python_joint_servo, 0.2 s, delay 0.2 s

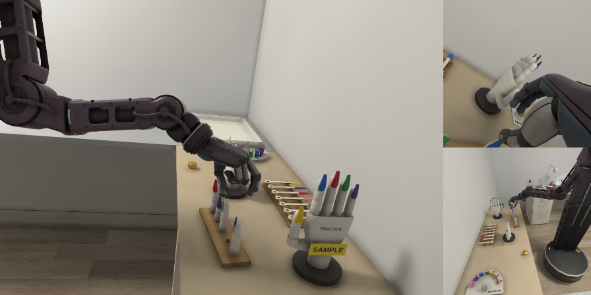R joints -20 10 88 91 5 -44 18, -22 -659 146, -4 -34 -94, -11 -93 34, 31, tips 13 18 104, 20 61 105, 5 61 105, -8 34 56, -18 33 50. Torso joints 813. Base. Camera -592 -642 424, 94 5 -33, 9 -99 12
arm.servo_j([-0.352, 0.173, 1.532, 1.594, 0.093, -0.772, 0.316])
arm.gripper.move(0.031)
arm.move_thumb(0.013, 0.018, 0.104)
arm.move_index(0.020, 0.061, 0.105)
arm.move_middle(0.005, 0.061, 0.105)
arm.move_ring(-0.008, 0.034, 0.056)
arm.move_little(-0.018, 0.033, 0.050)
torso.move(0.813)
base.move(0.000, 0.000, 0.000)

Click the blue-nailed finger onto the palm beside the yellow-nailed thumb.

arm.servo_j([-0.360, 0.170, 1.552, 1.500, 0.094, -0.666, 0.316])
